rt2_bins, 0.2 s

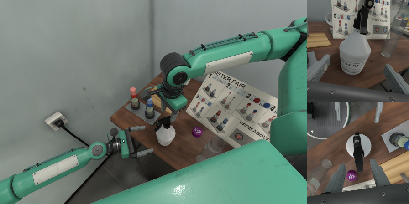R 392 -174 249, 0 0 -100, 97 25 0, 50. L 384 -75 101, 2 -98 -20, -100 -2 0, 110. Base. Head -18 49. Camera 128 -24 669, 62 -20 -76, -31 -95 0

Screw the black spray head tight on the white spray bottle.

0 128 128 128 128 128 128 139 132 108 124 128 128 128 1 128 128 128 128 128
